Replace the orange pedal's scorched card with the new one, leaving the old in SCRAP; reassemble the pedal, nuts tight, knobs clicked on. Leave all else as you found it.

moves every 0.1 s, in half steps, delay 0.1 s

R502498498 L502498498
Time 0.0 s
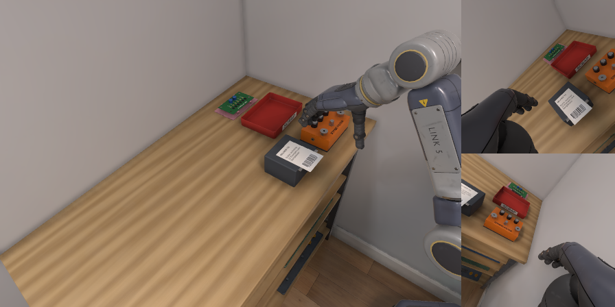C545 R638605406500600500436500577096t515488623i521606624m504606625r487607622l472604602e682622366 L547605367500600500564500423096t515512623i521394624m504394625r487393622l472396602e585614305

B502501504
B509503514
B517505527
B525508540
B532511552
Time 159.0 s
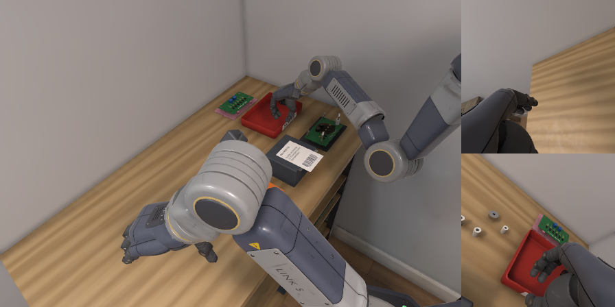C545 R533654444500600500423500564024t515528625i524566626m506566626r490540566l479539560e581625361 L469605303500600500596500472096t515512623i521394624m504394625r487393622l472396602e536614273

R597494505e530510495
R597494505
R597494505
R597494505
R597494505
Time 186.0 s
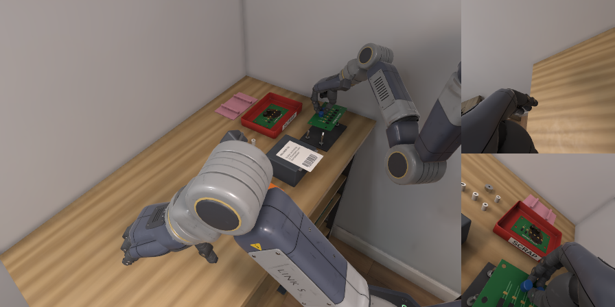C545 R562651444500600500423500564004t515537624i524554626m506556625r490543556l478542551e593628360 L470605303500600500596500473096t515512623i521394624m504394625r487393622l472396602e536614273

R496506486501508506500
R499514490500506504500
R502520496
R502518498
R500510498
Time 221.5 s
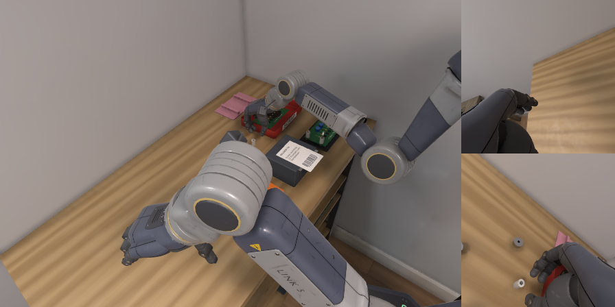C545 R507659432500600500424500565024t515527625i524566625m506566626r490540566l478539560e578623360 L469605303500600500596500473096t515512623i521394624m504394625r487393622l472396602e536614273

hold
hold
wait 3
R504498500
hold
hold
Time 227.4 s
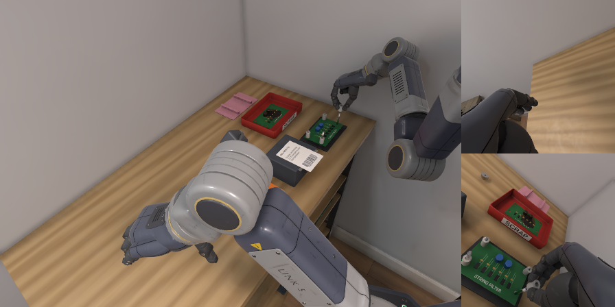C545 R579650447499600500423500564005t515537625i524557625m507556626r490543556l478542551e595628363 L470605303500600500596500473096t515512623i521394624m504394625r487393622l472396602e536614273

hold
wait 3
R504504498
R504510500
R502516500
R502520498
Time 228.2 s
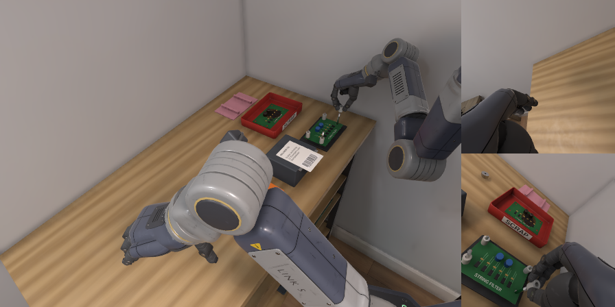C545 R579651447500600500423500564005t515537625i524557625m507556626r490543556l478542551e595628363 L470605303500600500596500473096t515512623i521394624m504394625r487393622l472396602e536614273

R502518498
R502512498
hold
hold
hold
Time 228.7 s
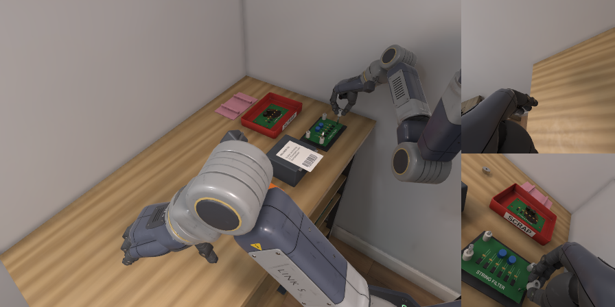C545 R579655447500600500423500564005t515537625i524557625m507556626r490543556l478542551e597629361 L470605303500600500596500473096t515512623i521394624m504394625r487393622l472396602e536614273

R502508498
R502520498
R500530500
R500538500
R502532498
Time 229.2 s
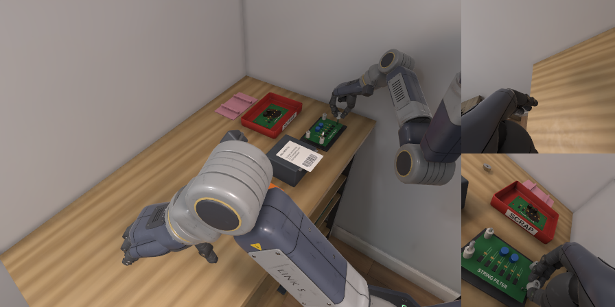C545 R579659447500600500423500564005t515537625i524557625m507556626r490543556l478542551e599629360 L470605303500600500596500473096t515512623i521394624m504394625r487393622l472396602e536614273

R502522498
R502512498
Ri499496499
hold
hold
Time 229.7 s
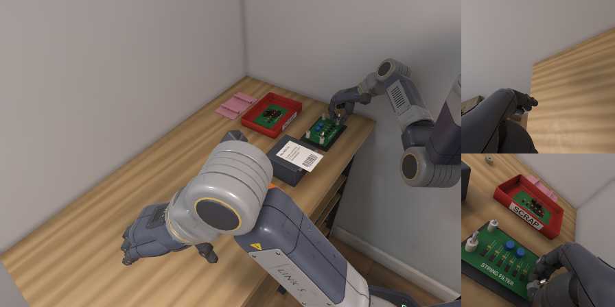C545 R579665447500600500423500564005t515537625i524557625m507556626r490543556l478542551e601629358 L470605303500600500596500473096t515512623i521394624m504394625r487393622l472396602e536614273

Rt500506498i500498499m499497498
R500500500500502500500t500499500i500500499m500499500
Rt500498500i500501500m500501500
R502496498500500500500t500497500i500503500m501503500
R502484498t500497500i500504500m500504500
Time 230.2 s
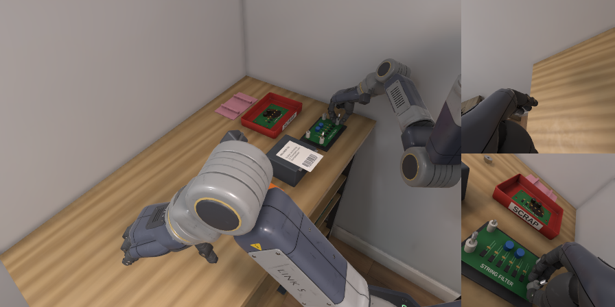C545 R579665447500600500423500564007t515535625i524558625m506557626r490543556l478542551e601629358 L470605303500600500596500473096t515512623i521394624m504394625r487393622l472396602e536614273

R502468500t500493500i500508500m500509500r500499502l500499502
R502448498t500486499i500515500m500515499r500496503l500498504
R497438494t500480499i500521500m500520499r500499505l500499503e470496518
R481442478t500479500i500520500m500520500r500499503l501498503
R461454458t500486500r500500502l501498503
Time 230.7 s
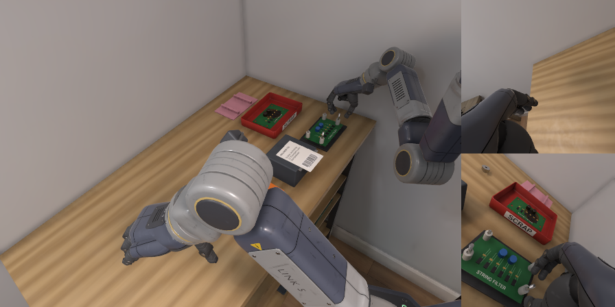C545 R579655447500600500423500564039t515520625i524575625m507574625r490541559l478540555e597629361 L470605303500600500596500473096t515512623i521394624m504394625r487393622l472396602e536614273

R447472440r500501504l501499503
R435486429r500501504
R431496425r500500502
R431500425r500499501l500500501
R431500425r500499501
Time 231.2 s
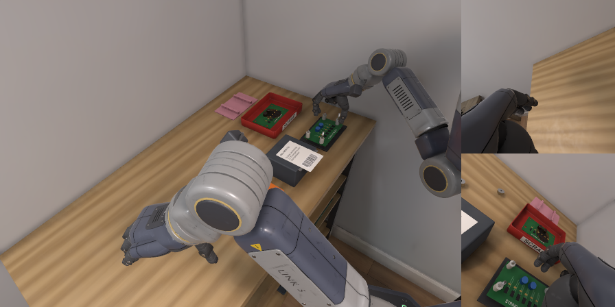C545 R564648431500600500423500564066t515506624i524587625m507587626r490541564l479539558e613629353 L470605303500600500596500473096t515512623i521394624m504394625r487393622l472396602e536614273

R431500427
R431500427r500500501l500501501
R431500425r500500501
R431500425
R431500427500502500500
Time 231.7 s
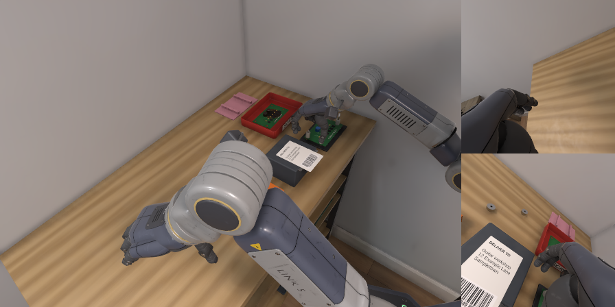C545 R544648411500600500423500564066t515506624i524587625m507587626r490540566l478539560e623628354 L470605303500600500596500473096t515512623i521394624m504394625r487393622l472396602e536614273

R431500427
R431502427
R431502427
R433500425
R433498425
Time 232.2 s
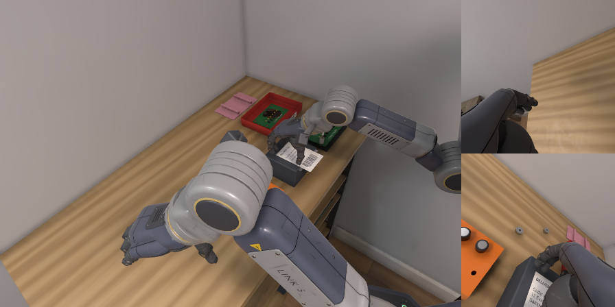C545 R524649391500600500424500565066t515506624i524587625m507587626r490540566l478539560e614629357 L470605303500600500596500473096t515512623i521394624m504394625r487393622l472396602e536614273

R431500427
R433500429
R436502431
R449504443
R465504462
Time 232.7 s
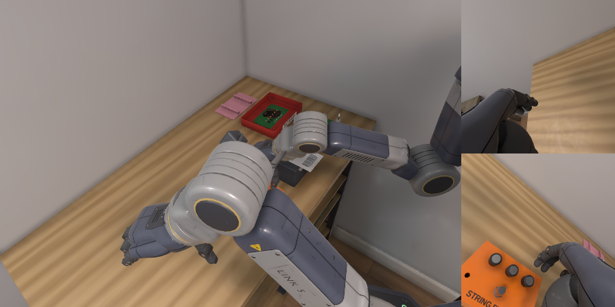C545 R505649372500600500424500565066t515506624i524587625m507587626r490540566l478539560e598629356 L470605303500600500596500473096t515512623i521394624m504394625r487393622l472396602e536614273

R484502482
hold
hold
hold
hold
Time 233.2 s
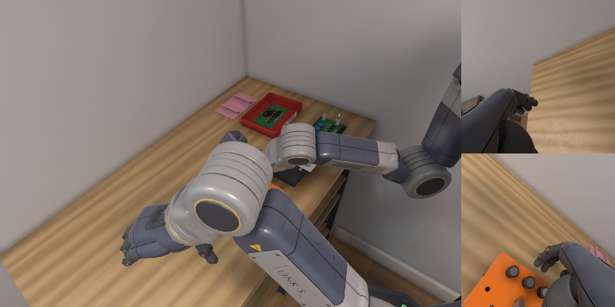C545 R500650366500600500424500565066t515506624i524587625m507587626r490540566l478539560e593628354 L470605303500600500596500473096t515512623i521394624m504394625r487393622l472396602e536614273

hold
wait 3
R504516500
R506532499
R506532499
R504524500
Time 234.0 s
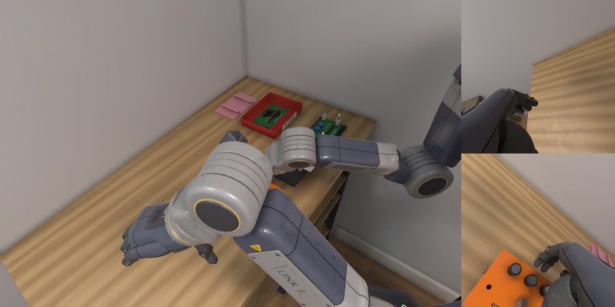C545 R501653366500600500424500565066t515506624i524587625m507587626r490540566l478539560e595629355 L470605303500600500596500473096t515512623i521394624m504394625r487393622l472396602e536614273

R502516500
R502510500
R502506500
hold
hold
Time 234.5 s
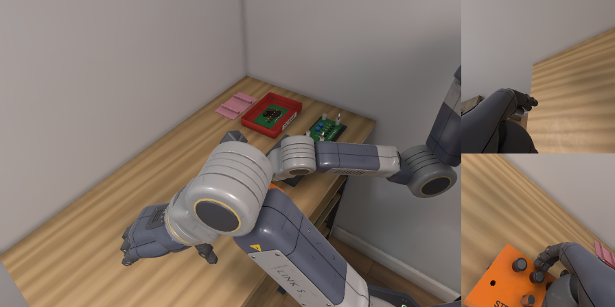C545 R501658366500600500424500565066t515506624i524587625m507587626r490540566l478539560e597629355 L470605303500600500596500473096t515512623i521394624m504394625r487393622l472396602e536614273

hold
R502498500t500508500i500491500m500492500
Rt500512500i500488500m500489500
Rt500502500i500499500m500499500
Rt500508499i499498500m499497499r500500498l501500498
Rt501516498i499494499m499493498r500500497l501500497
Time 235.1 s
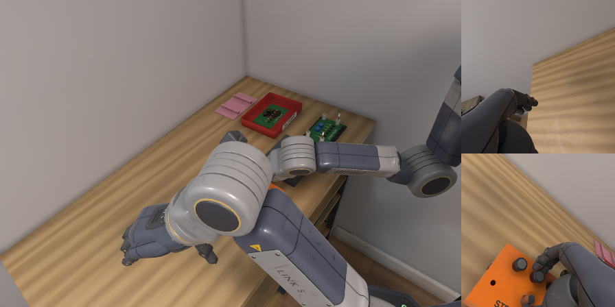C545 R501658366500600500424500565052t515512625i524579626m507580626r490540566l478539560e597629355 L470605303500600500596500473096t515512623i521394624m504394625r487393622l472396602e536614273

Rt501522497i499490499m500490498r500500497
Rt501519497r500500497l501500497
Rt501522496i499488499m500488498r500500497
Rr500500497l500500498
R502498500i499488498m500488497r500500497l500500498
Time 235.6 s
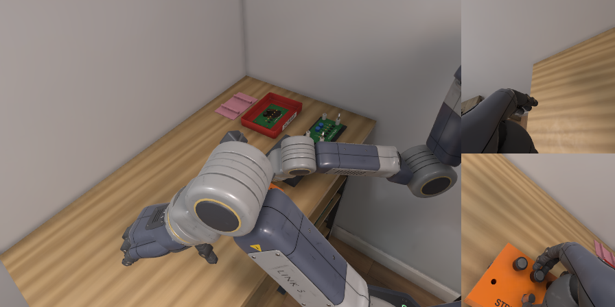C545 R501658366500600500424500565048t515516624i524579625m506579625r490540561l479539555e597629355 L470605303500600500596500473096t515512623i521394624m504394625r487393622l472396602e536614273

R502490500l500500498
R502478500r500501497l500501498
R502462500l500501498
R502450500
R507432505r499501499l500501499
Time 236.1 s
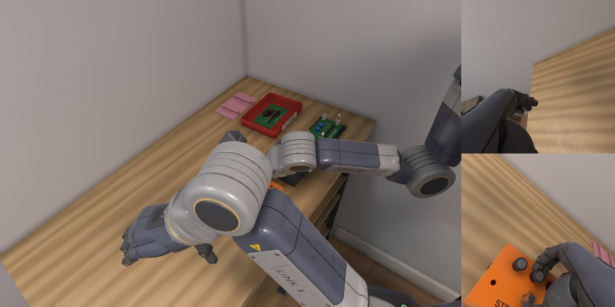C545 R501654366500600500424500565048t515515625i524578625m506578625r490541557l479540552e596629355 L469605303500600500596500473096t515512623i521394624m504394625r487393622l472396602e536614273

R516418516l500501499
R535424538r500501499l500501499
R553440558r500502499
R567464573
R571484578
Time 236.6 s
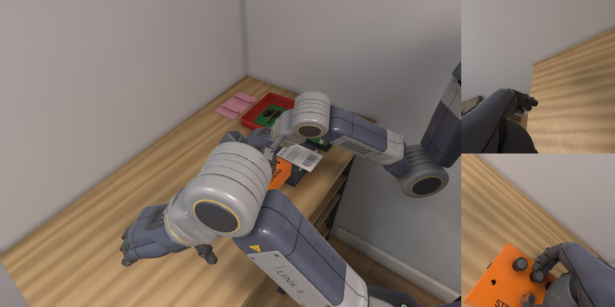C545 R508636374500600500424500565048t515515625i524578625m506578625r490542556l478542551e593628355 L469605302500600500596500473096t515512623i521394624m504394625r487393622l472396602e536614273

R574496580t502522495
R572498580
R572498580
R572496580t502522496
R572496580500498500500
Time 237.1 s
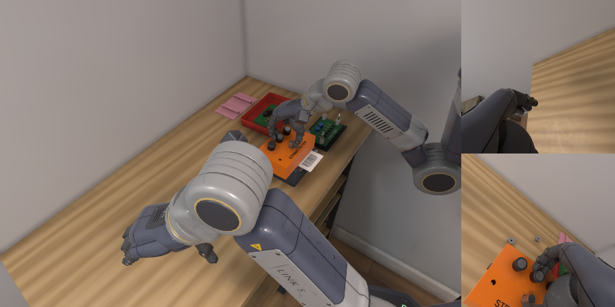C545 R527634396500600500424500565048t515515624i524578625m506578625r490543556l478542551e605630357 L470605303500600500596500473096t515512623i521394624m504394625r487393622l472396602e536614273

R572498580
R574498580
R573498578
R571498578
R571498578502500500500
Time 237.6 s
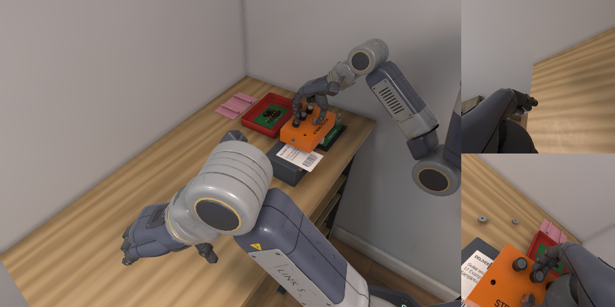C545 R547634419500600499423500564048t515515624i524578625m506578625r490543556l478542551e606630356 L470605303500600500596500473096t515512623i521394624m504394625r487393622l472396602e536614273

R569502579
R567508575e447492530
R551516557
R532522533
R517514512
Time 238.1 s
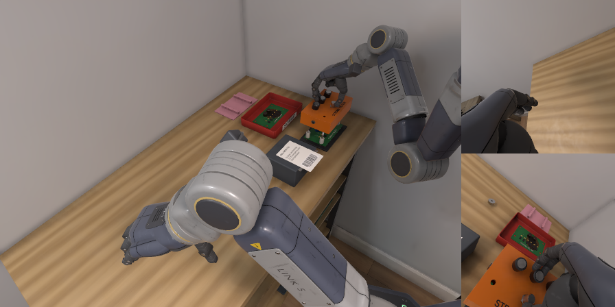C545 R564637439500600500423500564048t515515624i524578625m506578625r490543556l478542551e595628362 L470605303500600500596500473096t515512623i521394624m504394625r487393622l472396602e536614273

R506504501
R502498498
hold
hold
hold
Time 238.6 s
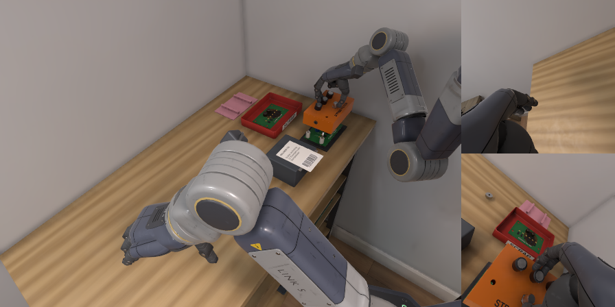C545 R567639441500600500423500564048t516515624i524578625m506578625r490543556l478542551e595628363 L470605303500600500596500473096t515512623i521394624m504394625r487393622l472396602e536614273

hold
R495520491498498496500
R490544487495498493500
R495542491495500493500
R499526494
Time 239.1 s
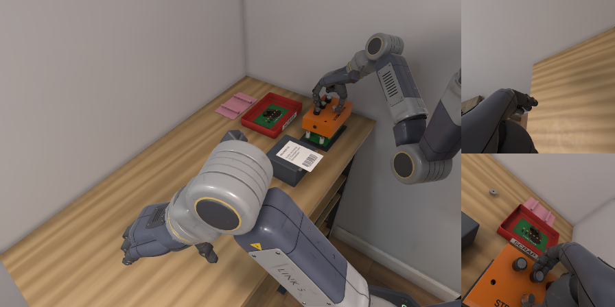C545 R565644440503600498423504563048t516515624i524578625m506578625r490543556l478542551e598629361 L470605303500600500596500473096t515512623i521394624m504394625r487393622l472396602e536614273

R502516498
R502510498
hold
R500498498
hold
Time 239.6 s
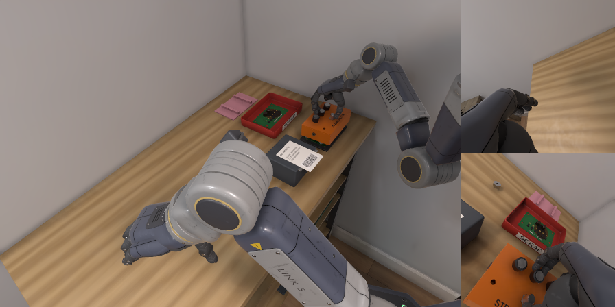C545 R565650439505600497423506563048t516515624i524578625m506578625r490543556l478542551e600629359 L470605303500600500596500473096t515512623i521394624m504394625r487393622l472396602e536614273

hold
R502502498
R502506500
R502510500502500502500
R504510498
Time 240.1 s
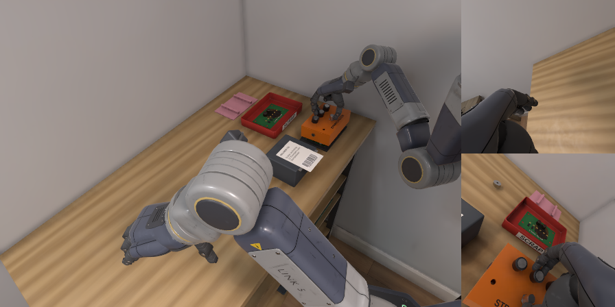C545 R565651440504600497423505563048t516515624i524578625m506578625r490543556l478542551e601629359 L470605303500600500596500473096t515512623i521394624m504394625r487393622l472396602e536614273

R504512498t501523496
R500508500i498489499
R502508500502500502500
R504508498505500506500
R502506496505500506500
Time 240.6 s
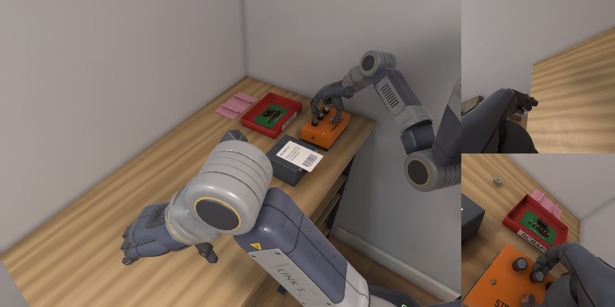C545 R565654440503600499423503564048t515515624i524578626m506578625r490543556l478542551e603629357 L470605303500600500596500473096t515512623i521394624m504394625r487393622l472396602e536614273

R502506498502500504500
R502506498502500504500
Rt502523496
hold
hold
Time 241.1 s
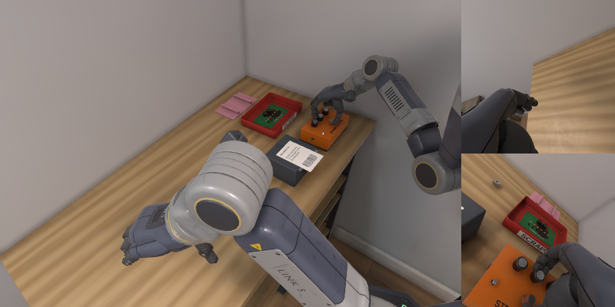C545 R565655439500600501423500564049t515515624i524578626m506579625r490543556l478542551e607629355 L470605303500600500596500473096t515512623i521394624m504394625r487393622l472396602e536614273

Rt501517497i499491498m500492498
Rt500506500i500497500m500497500
R504490500t500499500i500501500m500501500
R504480498t500498500i500502500m500502500
R502472498t500497500i500503500m500503500
R502474498t500496500i500504500m500503500
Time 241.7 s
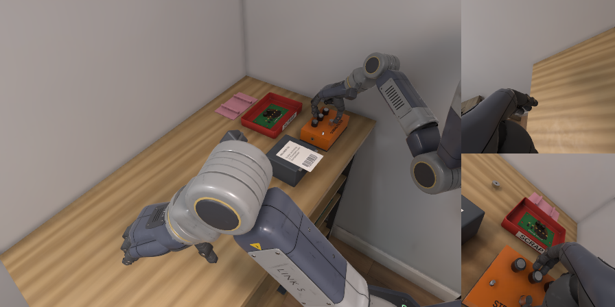C545 R565653439500600501423500564054t515513624i524581626m506581626r490543556l478542551e606630355 L470605303500600500596500473096t515512623i521394624m504394625r487393622l472396602e536614273

R502484500t500495500i500504500m500504500r500498504l500498504
Rt500497500l500499503
Rt500499500r500498506l501498506
Rl501500503
Rr500500504l500500503
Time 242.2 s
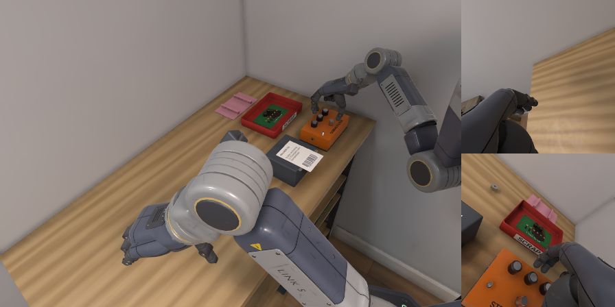C545 R566650440500600501423499564062t515508624i524585626m506585626r490541561l478540556e605629356 L470605303500600500596500473096t515512623i521394624m504394625r487393622l472396602e536614273

Rr500500502l500500502
R500498496r500500502
Rr500500502
Rl501500501
hold
hold
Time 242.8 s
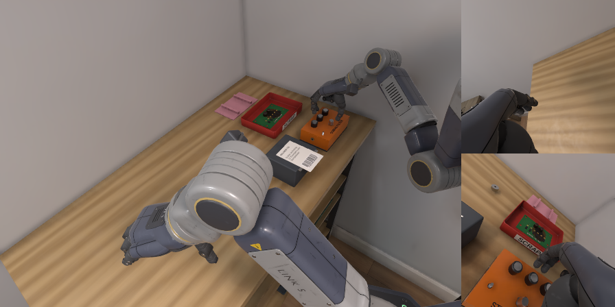C545 R565650439500600501423499564062t515508624i524585626m506585626r490541566l479540559e605629356 L470605303500600500596500473096t515512623i521394624m504394625r487393622l472396602e536614273

R483488490t500508500i500492500m500491500
R459480481t500512500i500489500m500488500
R432482468t500511500i500488500m500488500
R411490458t500509500i500494500m500494500
R402494455t500503500i500495500m500496500
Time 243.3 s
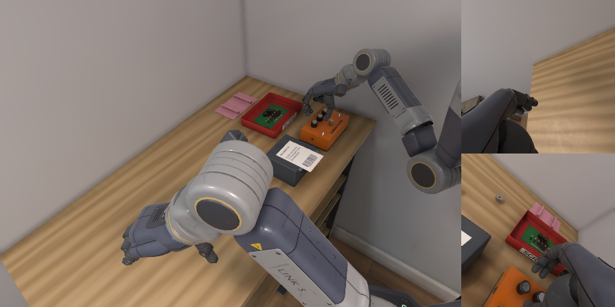C545 R554647434500600501423499564039t515519625i524573626m506573626r490541566l479540559e605629356 L470605303500600500596500473096t515512623i521394624m504394625r487393622l472396602e536614273

R402498455t500503500
R402498457t500503499i499496499m500497499
R402498457t500502500i500500499m500499500
R402498455i500501500
R402498455498502500500
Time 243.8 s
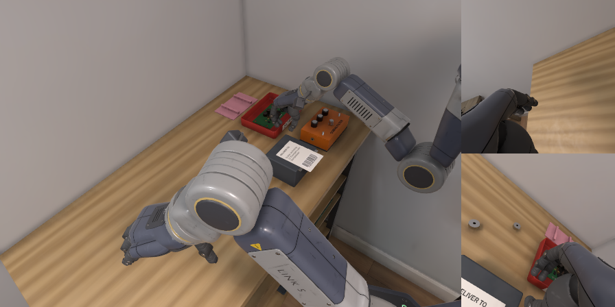C545 R526647423500600501423500564030t515524624i524569625m506569625r490541566l479540559e599629358 L470605303500600500596500473096t515512623i521394624m504394625r487393622l472396602e536614273

R402498455
R402500455
R404502455e441482493
R407510458e440480489
R417532461
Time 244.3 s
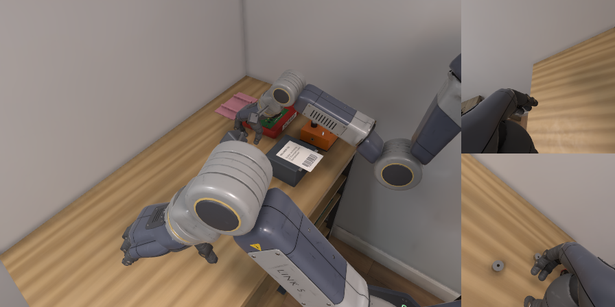C545 R499648411501600500423500564031t515524625i524570625m506570626r490541566l479540559e584626359 L470605303500600500596500473096t515512623i521394624m504394625r487393622l472396602e536614273

R432554468
R459560481
R485552492
R500530498
hold
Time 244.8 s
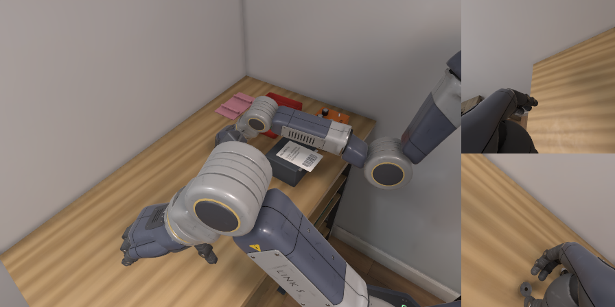C545 R486661405501600500423501564031t515524625i524570625m506570626r490541566l479540559e577623357 L469605303500600500596500473096t515512623i521394624m504394625r487393622l472396602e536614273

hold
hold
R502516502
R502532504500502502500
R502532502
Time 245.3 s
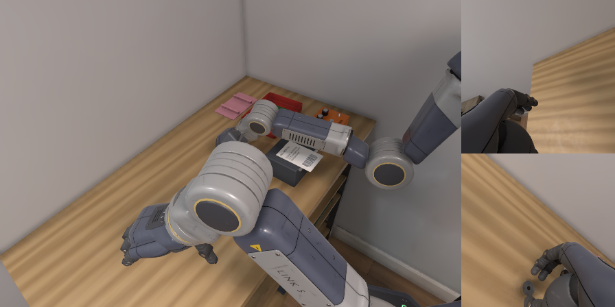C545 R486664405500600500424500564031t515524625i524570625m506570626r490541566l479540559e577623358 L470605303500600500596500473096t515512623i521394624m504394625r487393622l472396602e536614273

R502524500
R502516500
R502512500
hold
hold
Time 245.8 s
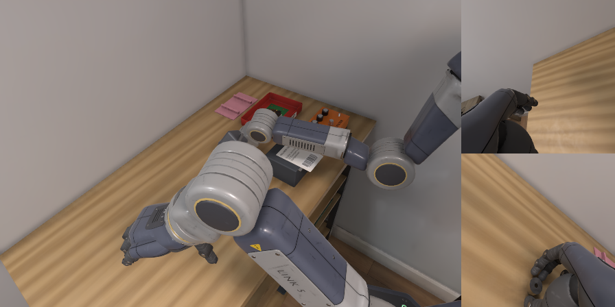C545 R485670405500600500424500565031t515524625i524570625m506570626r490541566l479540559e578624358 L470605303500600500596500473096t515512623i521394624m504394625r487393622l472396602e536614273

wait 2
Rt500505500i500495500m500495500
Rm500494500
Rt500505500i500494500m500494500
Rt500505500i500494500m500494500
Rt500505500i500494500m500494500
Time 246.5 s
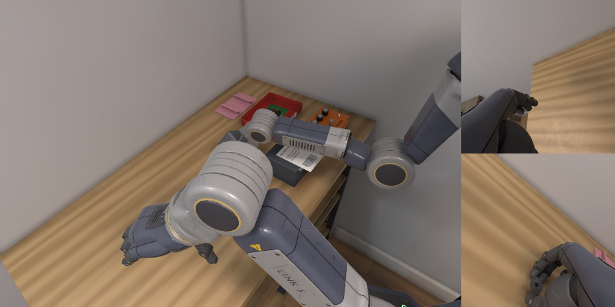C545 R485670405500600500424499565020t515529625i524564626m506564626r490541566l479540559e578624358 L470605303500600500596500473096t515512623i521394624m504394625r487393622l472396602e536614273

Rt500502499i500499499m500498499
Rt500507498i499498499m500498498r500500499l500500499
Rt501512496i499496498m500496497r500500497l500500497
R502492500t501513496i499495498
R502484500i499494498m500494498r500500497l501500498
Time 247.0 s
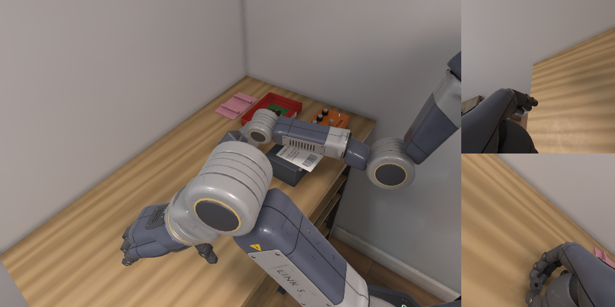C545 R485670405500600500424500565017t515530624i524563625m506562625r490541564l479540557e578624358 L470605303500600500596500473096t515512623i521394624m504394625r487393622l472396602e536614273

R502476500t501511497i499493498r500500497l501501498
R504466500500498500500l501501498
R510442501500488500500r500500497l500500498
R523420505500478500500l500500498
R552424512500474500500r500501497l500500498
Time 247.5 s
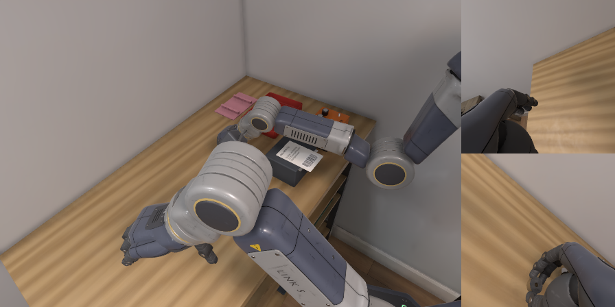C545 R487659406499600500420499560017t515531624i524563625m506562625r490541560l479540554e578623358 L469605303500600500596500473096t515512623i521394624m504394625r487393622l472396602e536614273

R577440519498472500500
R596464525498468500500r500501498l500501498
R604484528500466500500
R606494528500466498500
R606496528500464498500r499501499
